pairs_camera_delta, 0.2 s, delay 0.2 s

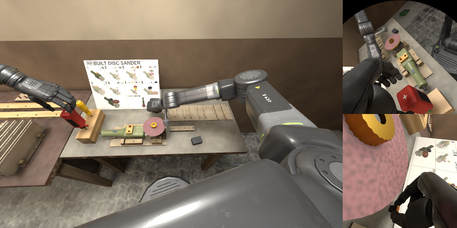R -96 -17 746, 4 19 98, -100 -7 5, 2, tips 15 34 124, 16 57 126, 7 44 69, -10 41 61, -22 41 55. L -453 -20 493, 0 59 81, -100 -4 3, 62, tips 15 -8 124, 21 -85 125, 4 -86 125, -12 -86 122, -28 -88 109. Base. Head -17 53. Camera 639, 0 -59 -81

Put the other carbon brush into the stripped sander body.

R: position x=-39 y=+5 z=-82 rotation rx=+0.0 ry=-0.5 rz=-0.8 grip=-2 thumb thumb_x=+1 thumb_y=+4 thumb_z=-1 index index_x=+0 index_y=-5 index_z=-1 middle middle_x=+0 middle_y=+0 middle_z=+1 ring ring_x=+0 ring_y=+0 ring_z=+0 little little_x=+0 little_y=+0 little_z=+0 | L: position x=+0 y=+0 z=+0 grip=-1 thumb thumb_x=+0 thumb_y=+0 thumb_z=+0 index index_x=+0 index_y=-1 index_z=+0 middle middle_x=+0 middle_y=+0 middle_z=+0 ring ring_x=+0 ring_y=+0 ring_z=+0 little little_x=+0 little_y=+1 little_z=+0 | base forward=+0 left=+0 turn_left=+0.0
